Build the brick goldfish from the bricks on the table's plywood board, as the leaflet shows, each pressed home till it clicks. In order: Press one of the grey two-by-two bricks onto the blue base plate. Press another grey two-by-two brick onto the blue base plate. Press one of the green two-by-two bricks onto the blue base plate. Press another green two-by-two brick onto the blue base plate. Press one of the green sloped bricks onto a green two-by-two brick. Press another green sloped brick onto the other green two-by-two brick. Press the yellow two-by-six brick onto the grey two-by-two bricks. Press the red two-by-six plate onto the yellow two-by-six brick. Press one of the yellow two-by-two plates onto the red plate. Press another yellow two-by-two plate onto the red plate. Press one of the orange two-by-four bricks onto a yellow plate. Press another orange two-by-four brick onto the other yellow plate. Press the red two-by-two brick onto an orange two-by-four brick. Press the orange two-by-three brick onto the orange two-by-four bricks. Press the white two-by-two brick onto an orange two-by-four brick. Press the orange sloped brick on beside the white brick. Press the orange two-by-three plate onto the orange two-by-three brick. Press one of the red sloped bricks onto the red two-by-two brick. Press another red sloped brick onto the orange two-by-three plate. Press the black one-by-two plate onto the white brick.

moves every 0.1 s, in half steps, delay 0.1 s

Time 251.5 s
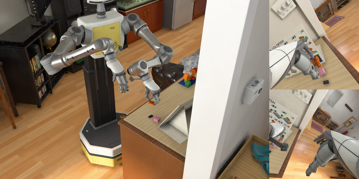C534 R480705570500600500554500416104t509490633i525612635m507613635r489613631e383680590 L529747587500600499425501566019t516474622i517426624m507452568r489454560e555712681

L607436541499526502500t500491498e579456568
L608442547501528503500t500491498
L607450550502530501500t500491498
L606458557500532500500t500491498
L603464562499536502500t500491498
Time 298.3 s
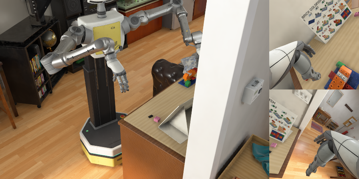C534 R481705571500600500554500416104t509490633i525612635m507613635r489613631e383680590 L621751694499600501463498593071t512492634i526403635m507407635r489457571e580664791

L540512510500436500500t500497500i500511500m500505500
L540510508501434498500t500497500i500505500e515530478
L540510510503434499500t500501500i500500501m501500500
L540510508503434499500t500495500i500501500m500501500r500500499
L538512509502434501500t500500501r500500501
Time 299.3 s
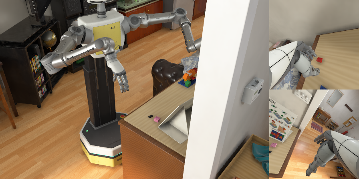C534 R481704571500600500554500416104t509490633i525612635m507613635r489613631e383680590 L644758699495600499400495493044t514478634i526418635m507419635r489457570e587681778

L540512510502434501500e513540431
L540514510502434501500
L538524509502440501500
L533540509500452500500
L520548505501472498500
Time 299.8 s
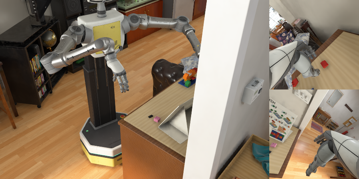C534 R481705571500600500554500416104t509490633i525612635m507613635r489613631e383679590 L656763701495600496422493437047t513481634i526418635m507418635r489457571e590692762

L505550504
L498538504
L496524503
L496510500
L497504501
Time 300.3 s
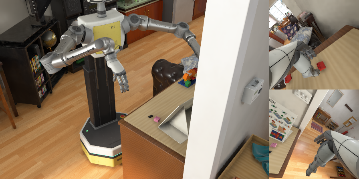C534 R481704571500600500554500416104t509490633i525612635m507613635r489613631e383679590 L659775702496600496431494428047t513481634i526418635m507418635r489457571e589700755

hold
hold
hold
L496508500
L496520500
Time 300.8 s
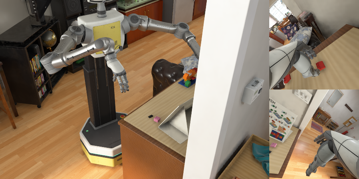C534 R481705570500600500554500416104t509490633i525612635m507613635r489613631e383679590 L659776702496600496430494428047t513481634i526418635m507418635r489457571e589701755

L496530500
L497532501t500498500i500501500m500502500
L496528503t501495500i500504500m500505500
L496522503m500505500
L496512500t501496500i500504500m500505500
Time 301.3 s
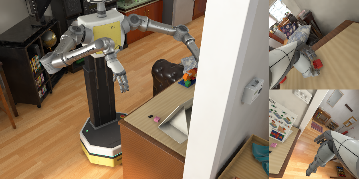C534 R481705570500600500554500416104t509490633i525612635m507613635r489613631e383679590 L659784702495600496430494428043t514479634i526419635m507420635r489457571e588705753

L496506500t501496500i500504500m500505500
Li500504500m500505500
Lt501496500i500504500m500505500
Lt501496500i500504500m500505500
Lt500501500i500504500m500500499
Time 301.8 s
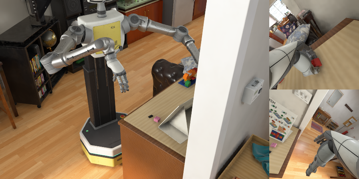C534 R481705570500600500554500416104t509490633i525612635m507613635r489613631e383679590 L659786702496600496430494428031t515474634i526426635m507427636r489457571e588707752

L497496501i500504500m500500499
L497490501t501493499i500502500m500504499
L497478501t502478494i499507498m500511497r500500497
L495462502500502500500t504466489i498513496m499516494
L489450504500506500500t504465486i498516494m499518492r500500497
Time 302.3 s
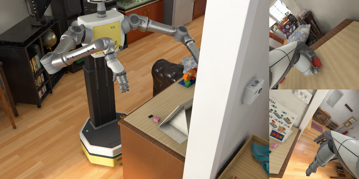C534 R481705570500600500554500416104t509490633i525612635m507613635r489613631e383679590 L659784702496600496430494428027t515472634i526429635m507429635r489456571e588706753

L481440509500520500500t504466487m499519492r500500497
L470438512500536500500t504466487i498517494r500500497e505446560
L458444520499548502500t503466488r500500497
L447450524499556502500t504466487i497516495r500499497
L442452524499562502500t504466487r500499497
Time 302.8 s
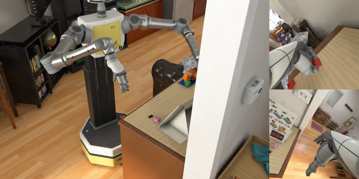C534 R481705571500600500554500416104t509490633i525612635m507613635r489613631e383679590 L653770705495600497415495448025t515471634i526429635m508429635r489456565e589693768

L442454524499564502500t504466487r500499497
L442458524499564502500t504466487
L442460526499566502500t504466487r500499498
L442460526499566502500t504466487
L442460526498566504500t504466487r500498499
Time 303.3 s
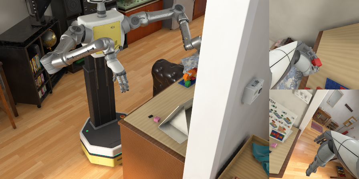C534 R481705571500600500554500416104t509490633i525612635m507613635r489613631e383680590 L638759711495600501400495504025t515471634i525429635m507429635r489455561e583672789

L442462526498564504500t504466487
L439468526499564502500t504466487
L442484526499558502500t504466487
L450504523498550504500t504466487
L466528515498530504500t504466487
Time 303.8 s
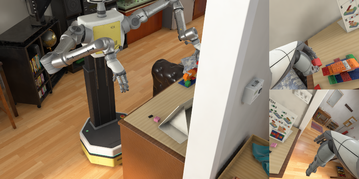C534 R481704571500600500554500416104t509490633i525612635m507613635r489613631e383680590 L623751718496600504420494559025t515471634i525429635m507429635r489453560e572650799

L485544508499510502500t503466487
L494540504t503466487
L496526503t503466487
L496512503t503466487
Lt503466487
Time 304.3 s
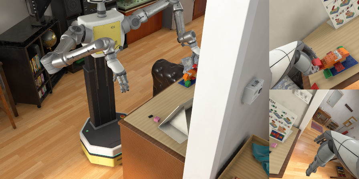C534 R481705570500600500554500416104t509490633i525612635m507613635r489613631e383680590 L619759720495600505428493569025t515471634i525429635m507429635r489453560e573653799

L496500500t503466487m498519491
L497500501t503466487
Lt503466487
Lt503466487m500519492
Lt503466487
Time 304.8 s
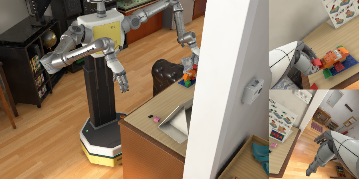C534 R481705570500600500554500416104t509490633i525612635m507613635r489613631e383680590 L619760720495600504428493569025t515471634i525429635m506430635r489453560e573654799

Lt503466487
Lt503466487
L495502502500504496500t503466487
L495506502499508493500t503466487
L495508502498506495500t503466487
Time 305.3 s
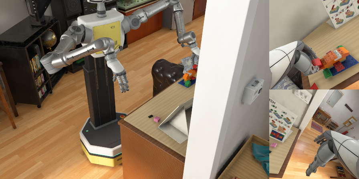C534 R481705570500600500554500416104t509490633i525612635m507613635r489613631e383680590 L619761720496600504429494570025t515471634i525429635m507429635r489453560e573654799

L496508503499502497500t503466487
L496506503t503466487
L496504500t503466487
L496504500t503466487
L496506500t503466487
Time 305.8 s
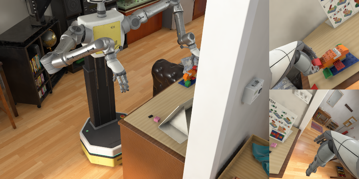C534 R481705571500600500554500416104t509490633i525612635m507613635r489613631e383680590 L619763720499600504431496572025t515471634i525429635m507430635r489453560e574655799

L496508503t503466487
L496510503t503466487
L496514503t503466487
L496514503t503466487
Lt503466487
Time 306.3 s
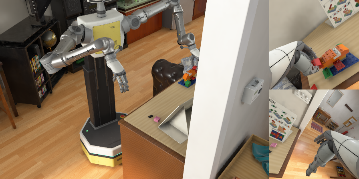C534 R481705570500600500554500416104t509490633i525612635m507613635r489613631e383680590 L619764720499600504431497572025t515471634i525429635m507430635r489453560e574657799

L496510503t503466487i498515495
Lt503466487
Lt503466487
Lt502474492i499511497m499515494
L496504503t500491498i500504499m500505498
L496498500t500501500i500499500m500499500
L496496500
L495494502
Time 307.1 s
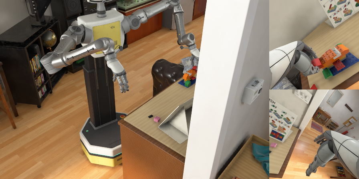C534 R481705570500600500554500416104t509490633i525612635m507613635r489613631e383680590 L619764719499600504431496572029t515473634i526428635m507428635r489453560e574657799

L496492503t500499500
L496490503t500501500i500498500m500498500
L497486501t499505500i500493500m500493500r500501502
L497480501t500502499i500496500m500496500r500502504
L497466501t500503500i500495500m500496500r500502505
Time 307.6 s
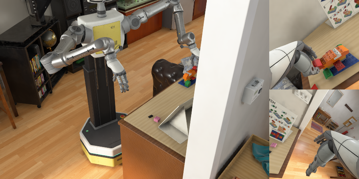C534 R481704571500600500554500416104t509490633i525612635m507613635r489613631e383680590 L618762720499600504431496572037t514477634i525423635m507424635r489454561e574655799

L499450502t499504500i500494500m500495500r500501506
L507434503i500495500r500501506
L523426507i500498500r500501505
L557442511
L590468516
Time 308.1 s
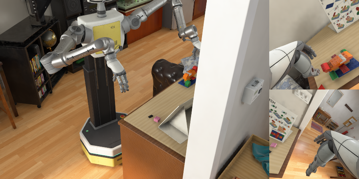C534 R481704571500600500554500416104t509490633i525612635m507613635r489613631e383680590 L623746720499600504431497572047t513481634i526417635m507418635r489456570e569645800

L607504517
L610536514501502498500
L600560509501512498500
L579574506501526498500e545602466
L545572503499540497500
